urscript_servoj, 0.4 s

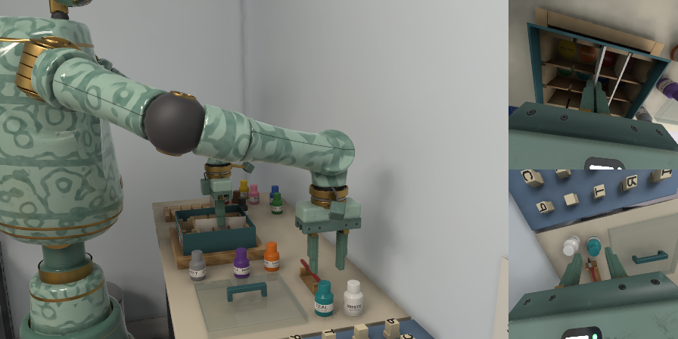R joints 74 53 -85 72 -125 90 -98, 517 -415 907, -1 -1 -100, -100 0 1, 42. L joints 62 8 -86 89 92 -108 115, 388 -23 871, 0 0 -100, 0 -100 0, 2. Torso joints 388. Base. Camera 181 -1192 1299, 24 94 -24, 97 -25 -2
servoj([1.2883, 0.9334, -1.4845, 1.2489, -2.1772, 1.5637, -1.7040]) # right
rq_move(158) # right
servoj([1.0840, 0.1409, -1.4992, 1.5600, 1.6021, -1.8785, 2.0035]) # left
rq_move(251) # left
set_torso([0.388])
set_base([0.000, 0.000, 0.0000])

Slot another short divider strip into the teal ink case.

servoj([1.0754, 0.1406, -1.5031, 1.5575, 1.5850, -1.8687, 1.9996]) # left
rq_move(255) # left
